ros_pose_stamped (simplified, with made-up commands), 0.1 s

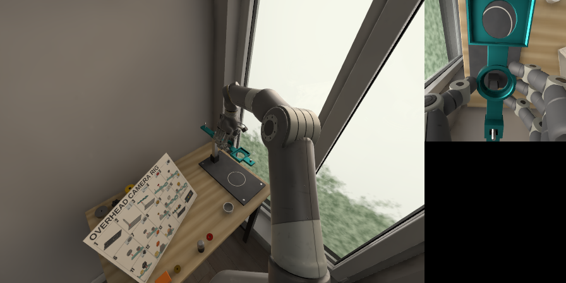R 724 127 227, 0 3 -100, -71 71 2, 59, tips 0 -40 175, 30 29 178, 0 42 178, -30 26 178. Base. Camera 25 162 831, 76 5 -65, 7 -100 0
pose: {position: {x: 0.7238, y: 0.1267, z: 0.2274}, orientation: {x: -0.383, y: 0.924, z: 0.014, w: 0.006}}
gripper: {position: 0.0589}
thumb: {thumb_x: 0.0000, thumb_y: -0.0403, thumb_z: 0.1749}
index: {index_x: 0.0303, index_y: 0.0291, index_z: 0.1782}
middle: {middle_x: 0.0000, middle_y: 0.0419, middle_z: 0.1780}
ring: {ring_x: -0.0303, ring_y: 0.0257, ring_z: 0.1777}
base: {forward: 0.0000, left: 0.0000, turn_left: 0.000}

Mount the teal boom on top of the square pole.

pose: {position: {x: 0.7238, y: 0.1277, z: 0.2293}, orientation: {x: -0.383, y: 0.924, z: 0.011, w: 0.001}}
gripper: {position: 0.0440}
thumb: {thumb_x: 0.0000, thumb_y: 0.0026, thumb_z: 0.1583}
index: {index_x: 0.0303, index_y: 0.0050, index_z: 0.1699}
middle: {middle_x: 0.0000, middle_y: 0.0160, middle_z: 0.1722}
ring: {ring_x: -0.0303, ring_y: 0.0047, ring_z: 0.1707}
